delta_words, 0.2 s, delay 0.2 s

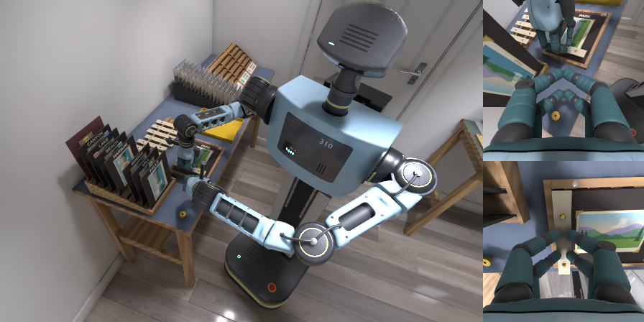R -142 807 691, 0 100 1, 34 -1 94, 7, tips 19 -12 130, 19 11 130, -19 12 129, -19 -11 130. L -94 728 546, -26 66 71, 96 23 14, 0, tips 19 6 130, 19 -7 131, -19 -6 130, -19 7 130. Base. Camera 1667, 8 73 67, 99 -11 0

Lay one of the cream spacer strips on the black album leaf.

R down 4 close 7t500504498i500490496m500493497r500509496 L right 0t500499499i500504499m500504499r500496499 B500500500
